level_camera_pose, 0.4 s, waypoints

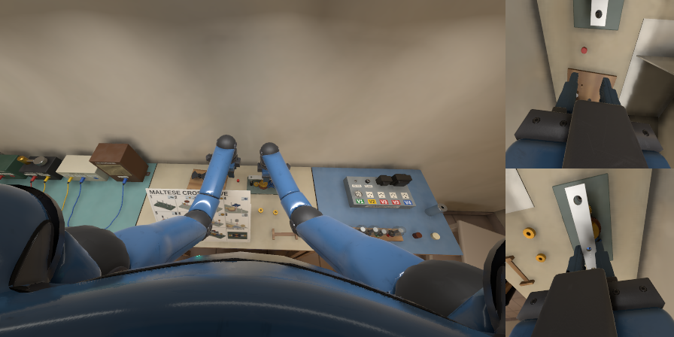R 68 835 446, 0 100 0, 3 0 100, 21. L -101 794 457, 0 100 3, -15 3 -99, 39. Base. Camera 941, 0 86 51, 100 0 0
R517709362500600500503500600021 L475698364500600503485503401039 B500500500

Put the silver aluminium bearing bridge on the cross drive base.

R517710361500600500503500600000
